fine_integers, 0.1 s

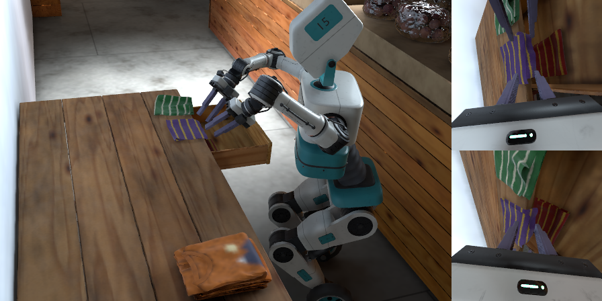R 521 -102 824, 52 52 -68, -66 -26 -71, 45. L 478 8 824, 75 -9 -66, -65 -26 -71, 44. Base. Camera 376 1807 1864, 2 -85 -53, -100 -6 6
52130,-10223,82364,-20049,11863,-2564,4451,47792,775,82417,-19731,15649,-9747,4361,0,0,0

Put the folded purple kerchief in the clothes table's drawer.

53414,-9750,81225,-20016,11857,-2558,4772,49033,1343,81255,-19726,15651,-9754,4911,-7,2,-3
